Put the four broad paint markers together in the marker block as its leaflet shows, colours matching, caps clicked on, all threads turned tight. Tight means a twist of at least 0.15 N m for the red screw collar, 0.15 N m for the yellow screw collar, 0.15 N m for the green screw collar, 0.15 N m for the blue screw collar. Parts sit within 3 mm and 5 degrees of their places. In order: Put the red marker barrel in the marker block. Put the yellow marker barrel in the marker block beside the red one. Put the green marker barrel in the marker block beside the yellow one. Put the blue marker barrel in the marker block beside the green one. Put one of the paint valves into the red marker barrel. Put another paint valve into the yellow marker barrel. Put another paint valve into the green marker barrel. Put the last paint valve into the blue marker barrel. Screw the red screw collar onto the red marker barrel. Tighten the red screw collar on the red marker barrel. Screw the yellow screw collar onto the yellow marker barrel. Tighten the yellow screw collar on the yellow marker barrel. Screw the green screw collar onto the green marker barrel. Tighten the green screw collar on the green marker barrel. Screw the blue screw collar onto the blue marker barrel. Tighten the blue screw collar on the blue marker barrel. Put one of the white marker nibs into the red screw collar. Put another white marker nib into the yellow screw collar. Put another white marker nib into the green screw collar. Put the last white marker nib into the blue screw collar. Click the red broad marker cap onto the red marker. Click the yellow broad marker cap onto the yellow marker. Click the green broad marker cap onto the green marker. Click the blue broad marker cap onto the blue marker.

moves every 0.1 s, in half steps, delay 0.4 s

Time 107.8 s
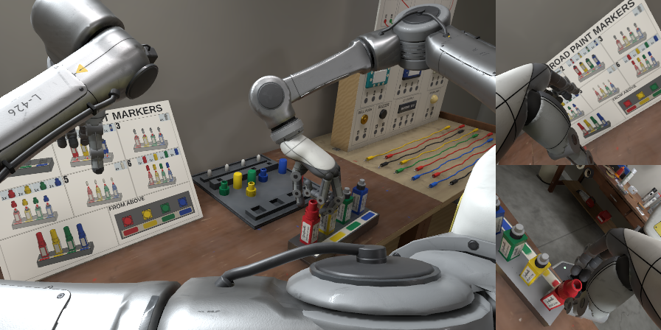C525 R537597410499600499598501479034t515526634i525576635m507576635r489543571e586518442 L438561388500600500562500421104t509510633i525388635m507387635r489387631e426549292

R502498499503390501500
R504498499502390499500e501456485
R504498501502390499500
R503498501503390501500
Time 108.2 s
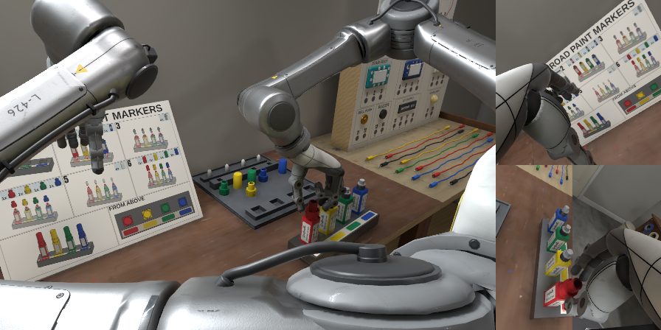C525 R537597411499600499589501546034t515526634i525576635m507576635r489543571e578509437 L438561388500600500562500421104t509510633i525388635m507387635r489387631e426548292

R502498499501390502500e556470505
R504500499501402502500
R504506499503428501500
R504512499501452502500
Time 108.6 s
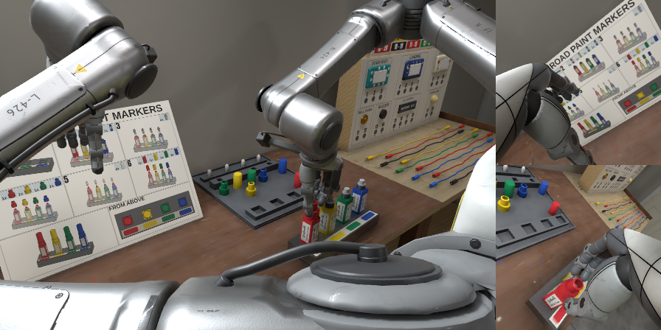C525 R537597411500600499520501598034t515526634i525576635m507576635r489543571e582502435 L438561388500600500562500421104t509510633i525388635m507387635r489387631e426548292

R502516499501460502500
R502512499501470502500t500502500i500498500m500498500
R504506499t501504500i500496500m500496500
hold
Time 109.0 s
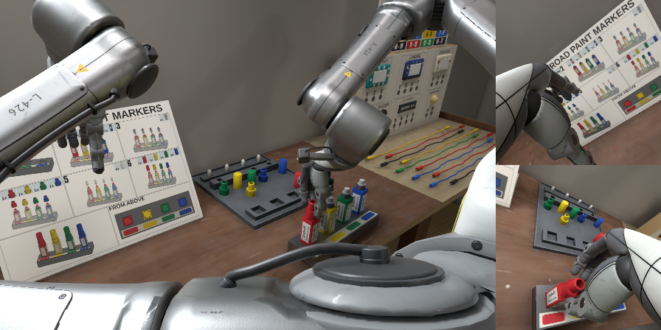C525 R537599411500600500475500597034t515526634i525576635m507576635r489543571e591499437 L438561388500600500562500421104t509510633i525388635m507387635r489387631e426549292

R501498497500504500500t501503500i500496500m500496500
Rt500503500i500496500m500496500
R502498499500504500500i500496500m500496500
R502500499500504500500t500503500i500496500m500499500
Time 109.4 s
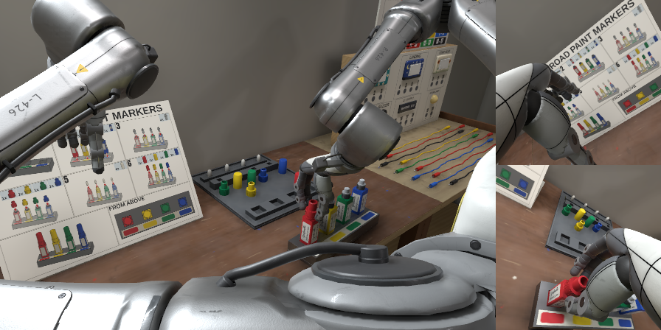C525 R537601411500600500462500593028t515529634i525573635m507572635r489543571e595500438 L438561388500600500562500421104t509510633i525388635m507387635r489387631e426549292

R502500499500506500500t500498500i500496500m500501500
R502500499500524500500t500504499i500499499m500498499
R502500499498564501500t501516496i499494498m500492498r500501498e445514492
R502500499500596500500t503527491i498490496m499487495r500500497
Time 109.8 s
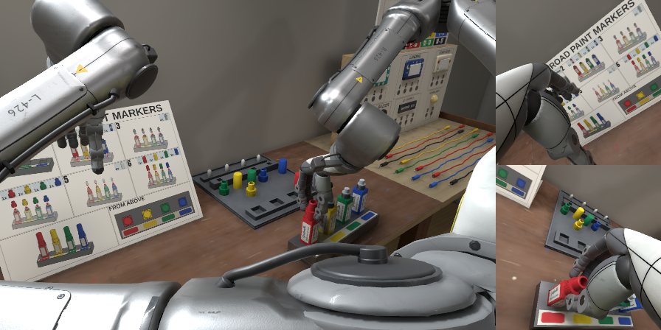C525 R537601411500600500465500594023t515530634i525569635m507570635r489543571e594500438 L438561388500600500562500421104t509510633i525388635m507387635r489387631e426549292

R499498498500610500500t503530489i498486496m499486494r500500497
R501500497499610498500t503528489i498486495r500500497
R502500499499610498500t503528490i498485495m500485494r500500497e461536498
R504500499499612498500t502528490r500500497
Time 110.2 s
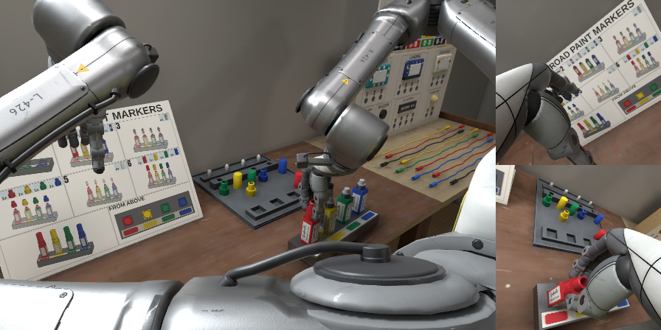C525 R537601411499600499504501600020t516533634i526568635m507569635r489544570e585502436 L438561388500600500562500421104t509510633i525388635m507387635r489387631e426548292

R502498499500612500500t502528489r500500497
R502500499500610500500t503528489r500501497
R503500501498610501500t503528489m499485493r500501497e518534517
R504500501498610501500t503528489r500501497
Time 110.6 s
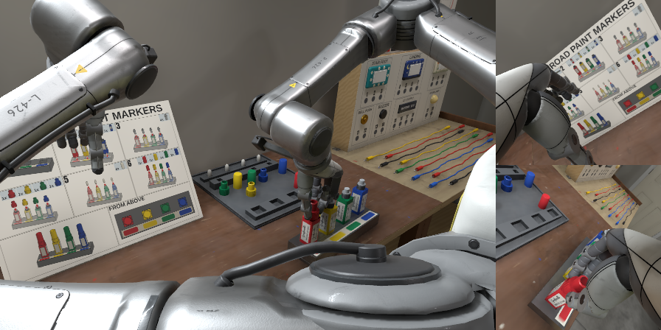C525 R537601410500600500581500559019t516533634i526567635m507569635r489544566e576509436 L438561388500600500562500421104t509510633i525388635m507387635r489387631e426549292

R504500501498610501500t503528489r500501498
R504500499498612501500t503528489r500501498
R502500499498610501500t503528489r500501499
R503498501499610503500t503528489r500501499e578514521
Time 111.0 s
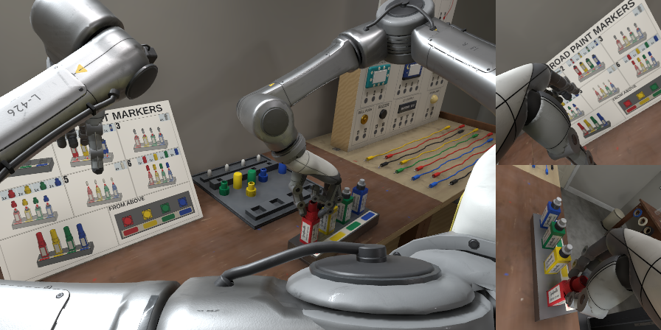C525 R537601411500600500600500494019t516533634i526567635m507569635r489545562e580516439 L438561388500600500562500421104t509510633i525388635m507387635r489387631e426548292

R504498501499610503500t503528489
R504498499499612503500t503528489
R504498499499612503500t503528489
R504498499499610503500t503528489e604496503
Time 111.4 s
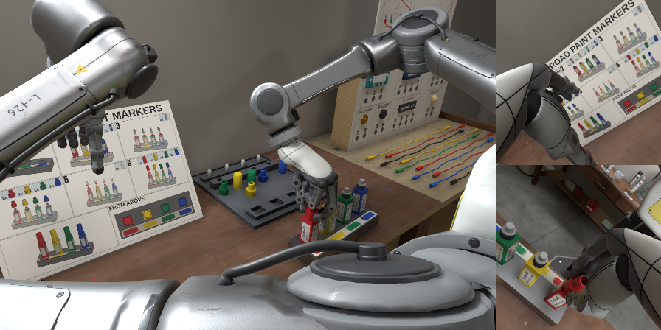C525 R537601411500600501558501418018t516533634i526568635m507569635r489546560e593521444 L438561388500600500562500421104t509510633i525388635m507387635r489387631e426548292

R504498499499610503500t503528489
R502498499497592505500t503528489
R502498499497550505500t503528489
R499498498499516503500t503529489i497488496m498484493
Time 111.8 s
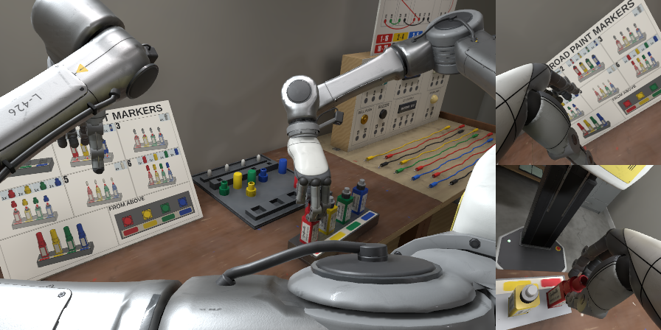C525 R537601411501600501492501400019t516533634i527567635m507569635r489546560e613520446 L439561388500600500562500421104t509510633i525388635m507387635r489387631e426549292

Rt503528489i497490496m498483492
Rt503528489
Rt503528489i498491497
Rt503529489
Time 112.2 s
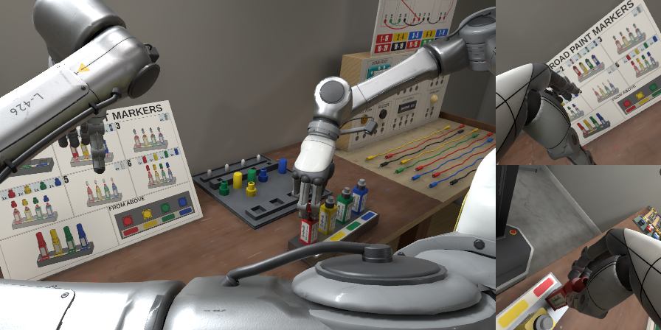C525 R537601411500600499453500412018t516533634i526564634m507570635r489546560e624519445 L439561388500600500562500421104t509510633i525388635m507387635r489387631e426549292

R502498499501526502500t503529489
R500498500502570499500t503528489
R502498499500578500500t503528489e534458483
R500496500501546502500t503529489i498490497m500479491
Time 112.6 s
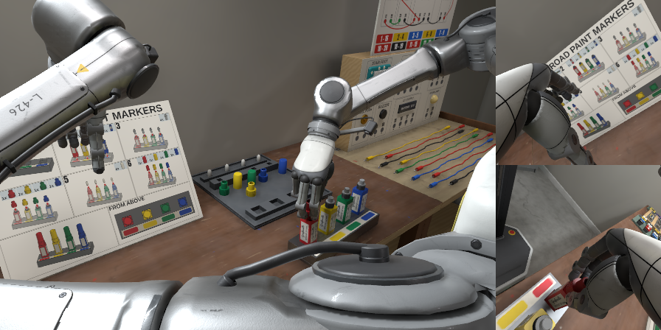C525 R537601411500600499453499412018t516533634i525564634m506570635r489546560e624519445 L439561388500600500562500421104t509510633i525388635m507387635r489387631e426549292

R499498503501514502500t502528489i498492497
R497498503t502528489m499478490
Rt502528489
Rt501515496i499496499m498488496
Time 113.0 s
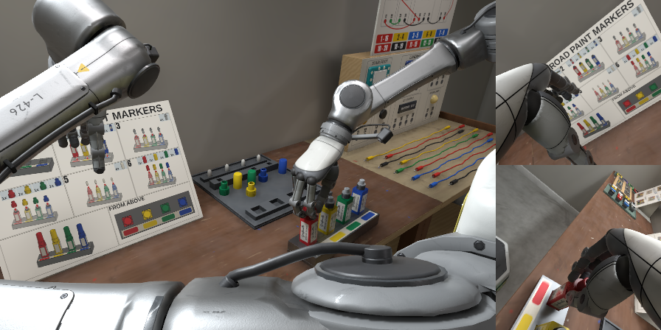C525 R537601410500600500421500438015t516535633i526561634m508571636r489546560e630512443 L439561388500600500562500421104t509510633i525388635m507387635r489387631e426549292

R499496503t500499500i500499500m501500500
Ri500501500m501500500
R499496503500498500500m501501500
Rt500500499i500501499
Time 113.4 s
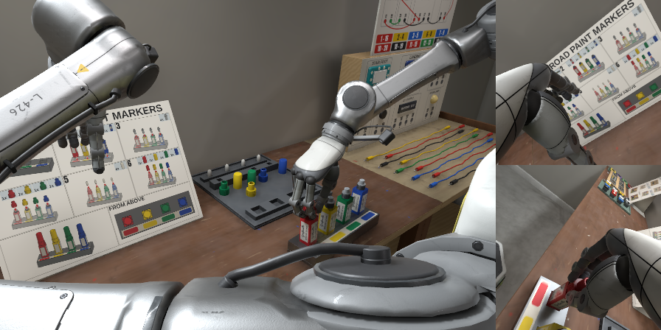C525 R537601410500600499421500438016t516534634i526562634m508571636r489546560e630512442 L439561388500600500562500421104t509510633i525388635m507387635r489387631e426549292

R500498500502496499500m500501499
R500498500503496501500t499496500i500504500m499504499r500500501
R500498500501496502500t499493500i500510500m499506499r500498505
R502488499500496500500t499492501i500512501m499504500r500499506
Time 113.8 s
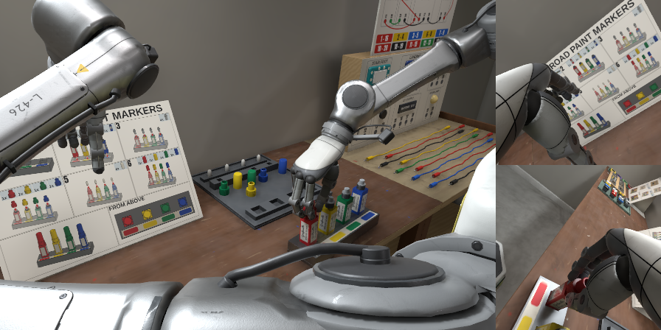C525 R537601410500600499422499438021t516532633i526565634m509573636r489546560e631512442 L438561388500600500562500421104t509510633i525388635m507387635r489387631e426549292

R504468499t499496501i499509501m499500500r500499506
R499450503500486500500t500502501i499501501m499495500r500499507
R492440513500464500500t501507499m499497499
R484450528500440500500t500502500i500499500m500499500
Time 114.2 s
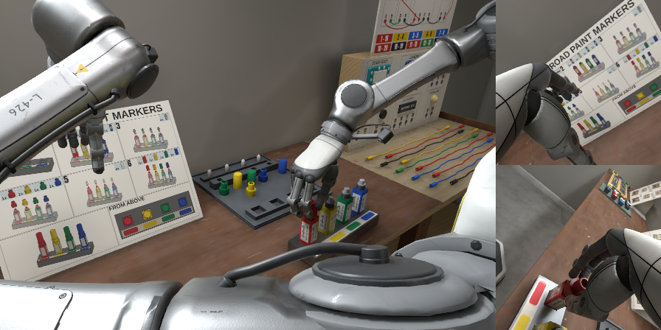C525 R537600411499600500423499436034t515526633i526573634m508578635r489545564e631512442 L438561388500600500562500421104t509510633i525388635m507387635r489387631e426549292

R478466543500426500500t500501500i500498500m500499500
R473482553499418498500t500505499i500497499m500497499
R470492556501416497500t500500501i500499500m500499500
R469498554502416499500t500502500i500499500m500499500
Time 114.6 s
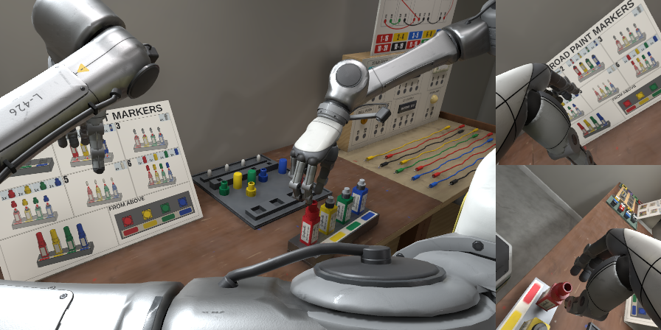C525 R536589414499600500440500420029t515529634i525575635m507575635r489544571e629512443 L439561388500600500562500421104t509510633i525388635m507387635r489387631e426549292

R471504553502414499500t499497501
R473508553502414499500t500498500e377516491
R471510553504416499500
R471512553504416499500
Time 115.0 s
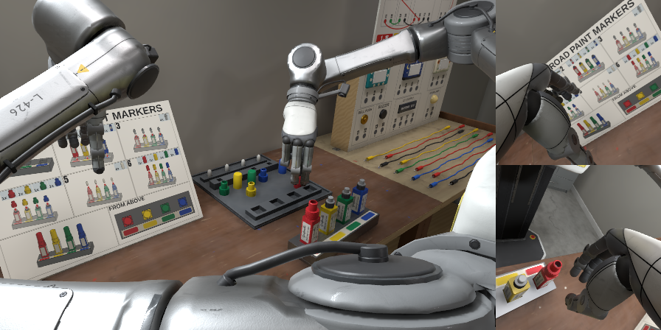C525 R529587426499600499495499400027t515530634i525573635m507573635r489544571e610517445 L438561388500600500562500421104t509510633i525388635m507387635r489387631e426549292

R471514553504414499500
R471514553504414499500
R473516553506414498500e404494461
R475518552506416498500e416486460
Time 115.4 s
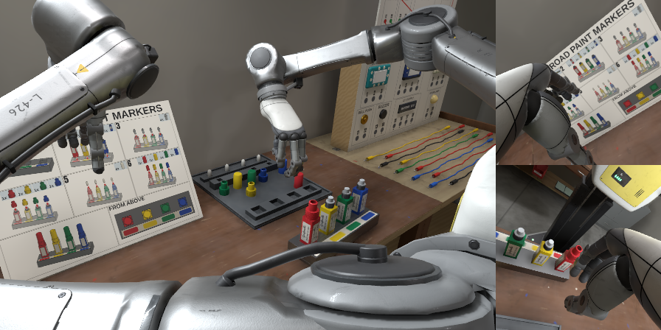C525 R523589438499600498559499419029t515528634i525573635m507573635r489544571e588520443 L438561388500600500562500421104t509510633i525388635m507387635r489387631e426549292

R474518550504416499500e432492463
R475522552504414501500
R475524552504414501500
R477526552504414501500
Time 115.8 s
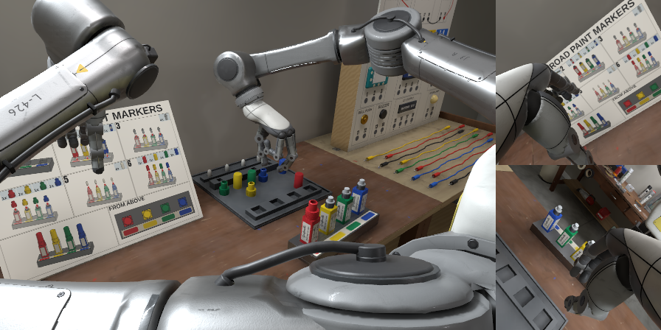C525 R517593448499600499592500460029t515528634i525573635m507573635r489544571e571519436 L438561388500600500562500421104t509510633i525388635m507387635r489387631e426548292

R476528550504414501500
R478530549504416501500
R480536544503416501500
R486538534503432501500
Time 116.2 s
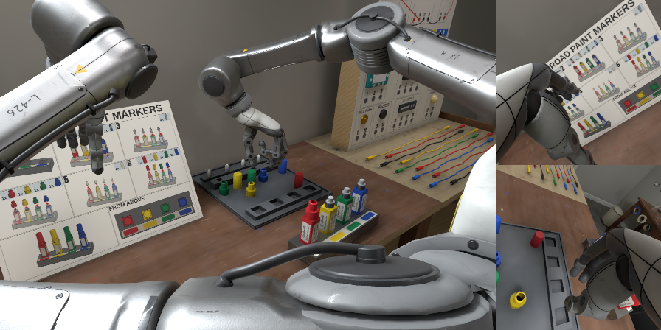C525 R511598459500600499598501519029t515528634i525573635m507573635r489544571e564519432 L438561388500600500562500421104t509510633i525388635m507387635r489387631e426549292

R493538519503460501500
R498528507503484501500
R500514500
hold
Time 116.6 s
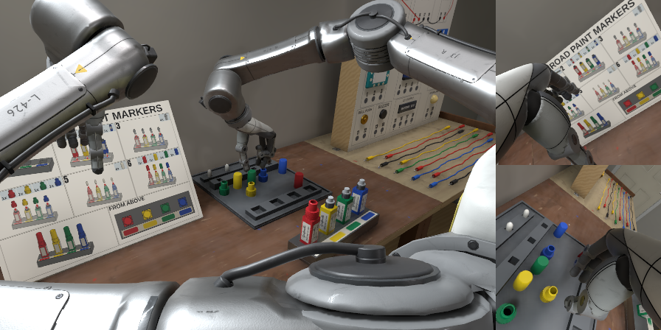C525 R507605468500600499573501568029t515528634i525573635m507573635r489544571e565518433 L438561388500600500562500421104t509510633i525388635m507387635r489387631e426549292

hold
hold
hold
hold
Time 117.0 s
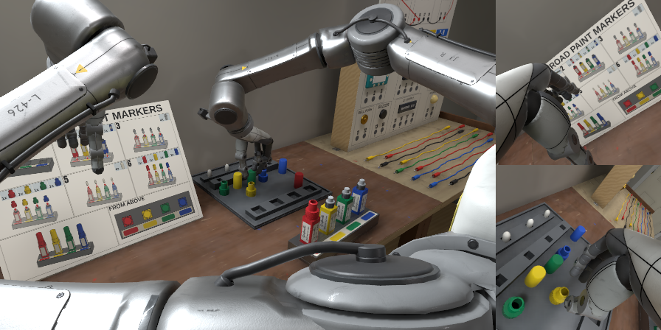C525 R506609469500600500568500573029t515528634i525573635m507573635r489544571e565519433 L438561388500600500562500421104t509510633i525388635m507387635r489387631e426549292

R504500501
hold
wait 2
R503514501t501503500i500497500m500497500
R503530501t500505499i500499500m500499500
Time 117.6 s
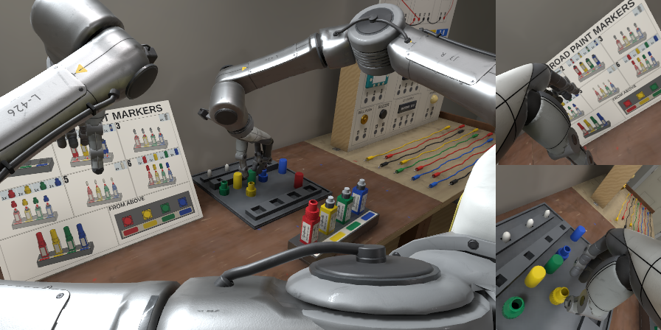C525 R506609469500600500568500573029t515528634i525573635m507573635r489544571e565520433 L438561388500600500562500421104t509510633i525388635m507387635r489387631e426549292

R503540501t500502500
R503538501t500503500i500498500m500498500
R504528499t500503500i500496500m500496500
R504518499t501504500
R504508499t501504500i500496500m500496500
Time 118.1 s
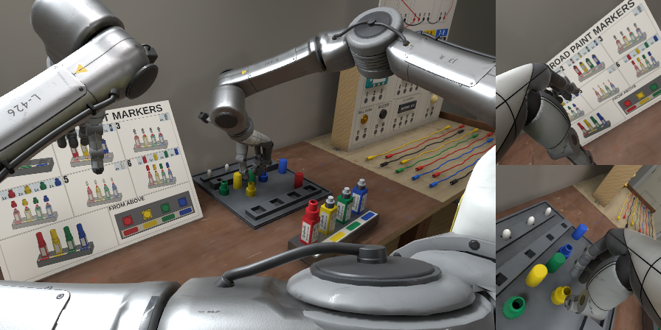C525 R506614470500600500568500573024t515531634i525571635m507571635r489544571e564523433 L438561388500600500562500421104t509510633i525388635m507387635r489387631e426549292

R504504499t501504500i500496500m500496500
Rt501504500i500496500m500496500
Rt501504500i500495500m500496500
R502498499t500502500i500499500m500499500
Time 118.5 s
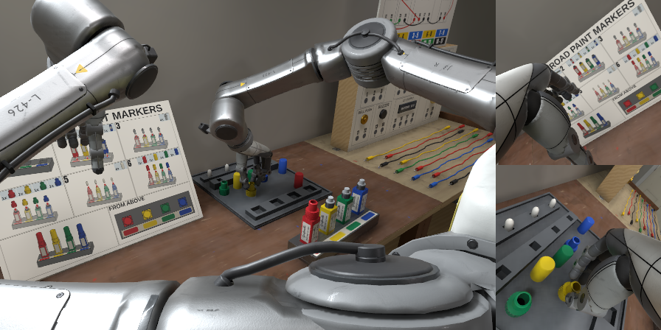C525 R506619470500600500568500573017t516535634i525567635m507567635r489544571e563526433 L438561388500600500562500421104t509510633i525388635m507387635r489387631e426549292

Rt501509497i499497498m500497498r500500498
Rt502516494i499495497m499494497r500500497
Rt502517494i499493498m499493497r500500497
R504494499500498500500t501515495i499492498m499492497r500500497
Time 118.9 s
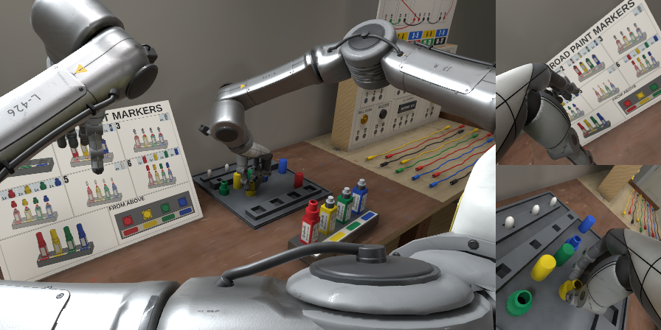C525 R506619470500600500568500573012t516536635i526564636m507564635r489544571e563526433 L438561388500600500562500421104t509510633i525388635m507387635r489387631e426549292

R507476496500494500500t501514495r500500497
R512454490500486500500t501514495i498491497r500500497
R526434471502462499500t501514495r500500497
R545426450502438499500t501514495r500501497
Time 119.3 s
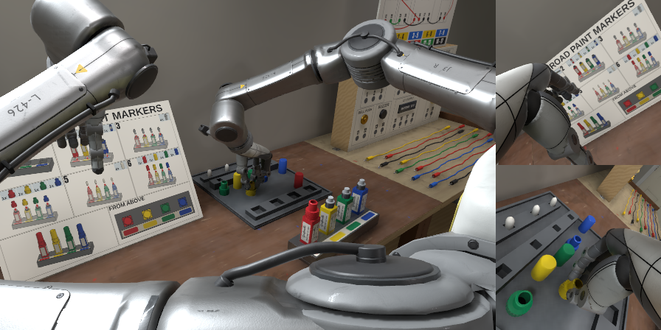C525 R506619470500600500568500573009t517539634i526564635m506564635r489544568e563526433 L438561388500600500562500421104t509510633i525388635m507387635r489387631e426549292

R559426435500422500500t501514495r500501497
R567434426499418498500t501514495r500501497
R571442421499418498500t500514495r500501498
R573448418499418498500t500514495
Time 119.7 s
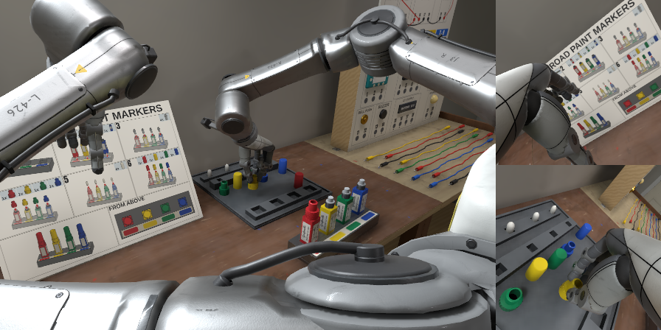C525 R511608464500600501547499588009t517539634i526564635m506564635r489544564e573512435 L438561388501600500562500421104t509510633i525388635m507387635r489387631e426549292

R573452418499418498500t500514495r500502499
R575456418500416500500t500514495
R576460415500416500500t500514495e642476484
R576466417498418501500t500514495e641486476
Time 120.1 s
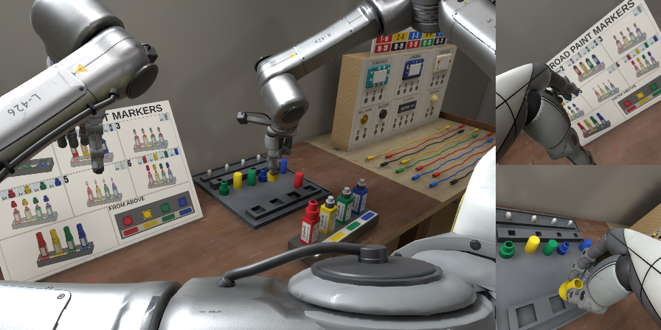C525 R523597451499600502497498600009t517539634i526564635m506564635r489545561e598495436 L438561388500600500562500421104t509510633i525388635m507387635r489387631e426549292

R568474424498428501500t500514495
R557486436498440501500t500514495
R539504456498460501500t500514495
R520518477497482499500t500514495
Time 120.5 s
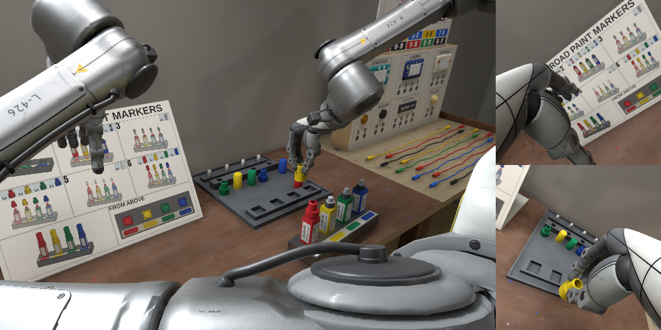C525 R538588434498600503441497580009t517539634i526564635m506564635r489547560e627489433 L438561388500600500562500421104t509510633i525388635m507387635r489387631e426549292

R508518491497494499500t500514495
Rt499514495
Rt499514495
Rt499514495
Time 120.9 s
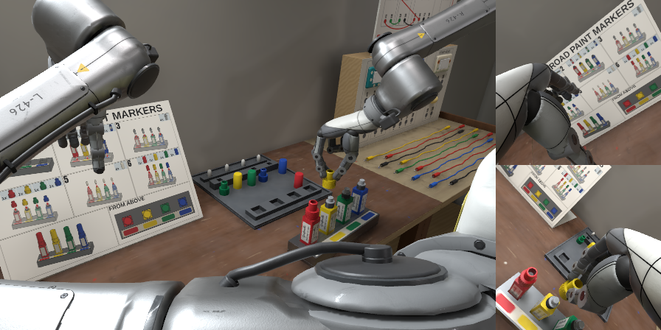C525 R549587422497600502415497553009t517539634i526564635m506564635r489547560e642491430 L439561388500600500562500421104t509510633i525388635m507387635r489387631e426549292

R502500499t499514495
R503506497501502504500t499514495
R505512494504502507500t499514495
R506516494t499514495
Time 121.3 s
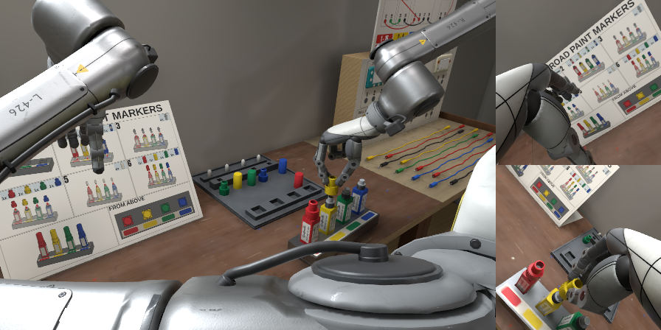C525 R549588422497600501415497552009t517539634i526564635m506564635r489547560e642492430 L438561388500600500562500421104t509510633i525388635m507387635r489387631e426549292

R503516495t499514495
R501512497t499514495
Rt499514495
R501502497t499514495
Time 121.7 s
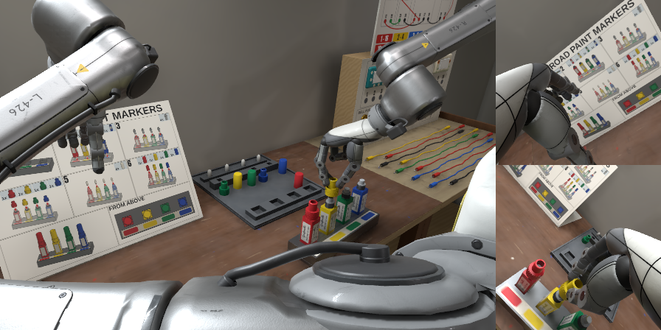C525 R549590421494600503415494553009t517539634i526564635m506564635r489547560e643494431 L438561388500600500562500421104t509510633i525388635m507387635r489387631e426549292

Rt498514495
Rt498514495
Rt498514496
Rt498514496
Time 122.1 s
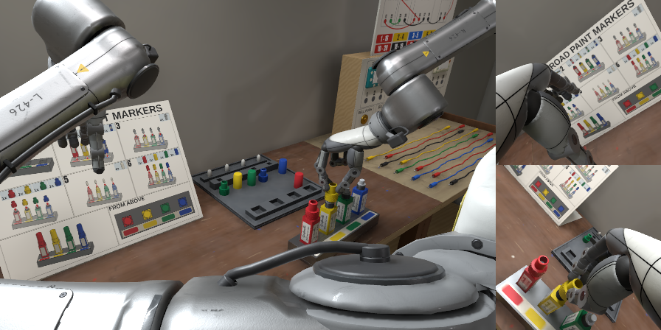C525 R549592421494600503415494553009t517539634i526564635m506564635r489547560e642495432 L438561388500600500562500421104t509510633i525388635m507387635r489387631e426549292

Rt498514495
Rt498515495
R499498498t498515495
Rt498514495
